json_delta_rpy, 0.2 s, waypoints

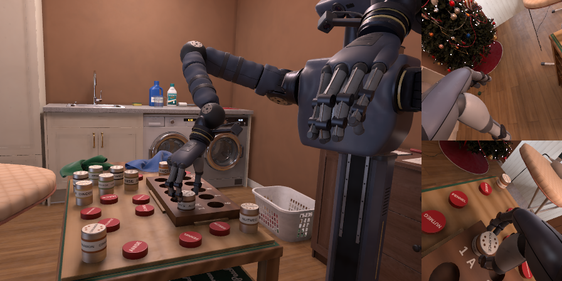R 506 -181 75, 0 0 -100, 99 14 0, 47, tips 16 16 125, 25 78 126, 7 78 125, -10 43 56, -22 41 51. L 545 225 291, 0 0 -100, -100 0 0, 96, tips 15 12 123, 21 -106 124, 4 -106 125, -13 -107 122, -28 -104 102. Base. Camera 956 428 334, -64 -75 -16, -76 65 4

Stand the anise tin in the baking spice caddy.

{"right": {"position": {"x": -0.8, "y": -2.8, "z": 10.9}, "grip": 0.58, "thumb": {"thumb_x": 0.0, "thumb_y": -4.0, "thumb_z": 0.0}, "index": {"index_x": -1.0, "index_y": 3.0, "index_z": 0.0}, "middle": {"middle_x": 0.0, "middle_y": 4.4, "middle_z": -0.1}, "ring": {"ring_x": 0.0, "ring_y": -1.0, "ring_z": 5.0}, "little": {"little_x": 0.0, "little_y": -1.0, "little_z": 4.0}}, "left": {"position": {"x": -0.6, "y": -0.4, "z": 0.2}}, "base": {"forward": -0.1, "left": 0.0, "turn_left": 0.0}}
